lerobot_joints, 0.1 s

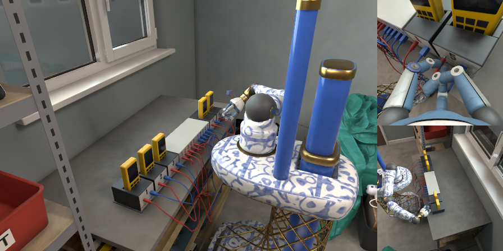R joints 108 105 89 66 133 -84 -135, 357 -402 812, 56 61 -55, 19 -75 -63, 11, tips 0 -6 143, -18 -10 95, -5 12 146. Torso joints 528. Base. Camera -128 922 1501, 42 -78 -47, -89 -46 -4
{"j1.pos": 107.9, "j2.pos": 104.9, "j3.pos": 88.6, "j4.pos": 66.5, "j5.pos": 133.5, "j6.pos": -84.1, "j7.pos": -135.1, "grip.pos": 7, "thumb_x.pos": 0.0, "thumb_y.pos": -5.8, "thumb_z.pos": 143.1, "index_x.pos": -18.0, "index_y.pos": -10.2, "index_z.pos": 95.2, "middle_x.pos": -4.6, "middle_y.pos": 12.5, "middle_z.pos": 146.4, "t1.pos": 527.6, "forward.pos": 0.0, "left.pos": 0.0, "turn_left.pos": 0.0}

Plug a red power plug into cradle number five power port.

{"j1.pos": 108.3, "j2.pos": 104.6, "j3.pos": 88.3, "j4.pos": 68.1, "j5.pos": 133.1, "j6.pos": -82.5, "j7.pos": -133.4, "grip.pos": 9, "thumb_x.pos": 0.0, "thumb_y.pos": 11.0, "thumb_z.pos": 131.3, "index_x.pos": -17.9, "index_y.pos": -9.9, "index_z.pos": 95.6, "middle_x.pos": 4.8, "middle_y.pos": -10.2, "middle_z.pos": 135.5, "t1.pos": 527.6, "forward.pos": 0.1, "left.pos": -0.1, "turn_left.pos": 0.0}
